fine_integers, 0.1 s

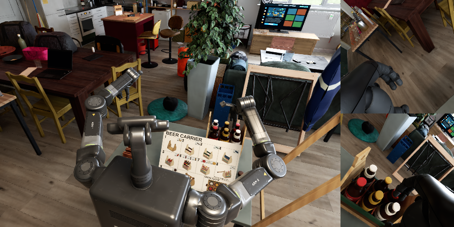R 631 -259 288, -1 -1 -100, 99 13 -1, 50, tips 15 14 124, 24 79 125, 6 79 125, -10 40 66, -21 39 60. L 629 448 304, 0 1 -100, -20 -98 -1, 37, tips 15 -21 125, 24 -73 125, 6 -72 125, -10 -40 66, -21 -39 59. Base. Camera -333 -205 993, 77 26 -59, 33 -94 1
63077,-25885,28812,20698,23625,-161,4978,1461,1428,12442,2391,7888,12526,635,7923,12542,-1002,4025,6618,-2121,3886,5960,62889,44824,30421,-31202,3136,-8,3709,1529,-2059,12461,2399,-7288,12523,613,-7247,12498,-1014,-3990,6582,-2112,-3913,5933,0,0,0

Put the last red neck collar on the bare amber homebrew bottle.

58341,-25460,29401,18717,25323,-118,4947,1466,1423,12443,2385,7848,12520,631,7928,12538,-969,4011,6563,-2089,3878,5913,62913,44829,30407,-31207,3137,-2,3755,1538,-2050,12462,2401,-7280,12525,614,-7253,12495,-1018,-3989,6519,-2138,-3928,5846,-2,-13,2
